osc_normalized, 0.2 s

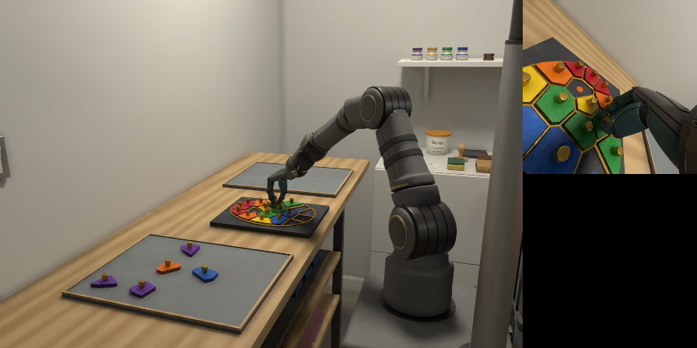R 475 -346 40, 8 -5 -100, 94 -34 10, 5, tips 13 31 104, 20 48 105, 5 49 106. Base. Camera 36 919 512, 34 -90 -28, -94 -35 -2

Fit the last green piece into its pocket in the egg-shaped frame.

[-0.001, 0.003, 0.000, -0.001, 0.018, 0.002, 1.00, 0.000, 0.011, -0.012, 0.000, 0.000, 0.000, 0.000, -0.007, -0.002, 0.000, 0.000, 0.000]
